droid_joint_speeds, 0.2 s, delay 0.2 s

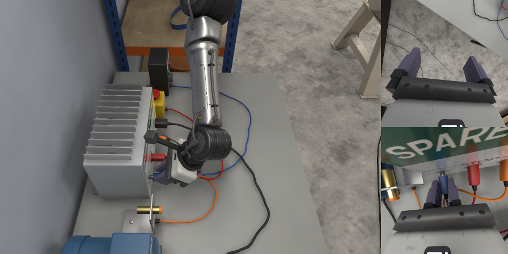R joints -14 40 -13 81 -1 -70 -68, 273 -573 947, 0 -61 -79, -100 1 0, 18. L joints 71 17 -80 103 -111 79 11, 479 -54 1308, 11 -30 -95, -95 -32 -1, 94. Torso joints 694. Camera 623 -511 1569, -63 1 -78, 0 100 1

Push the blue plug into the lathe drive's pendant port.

[0.02, 0.05, 0.02, -0.09, -0.02, 0.04, 0.00, 1.00, 0.00, -0.02, 0.00, -0.01, 0.00, 0.00, 0.00, 0.00, 0.000]
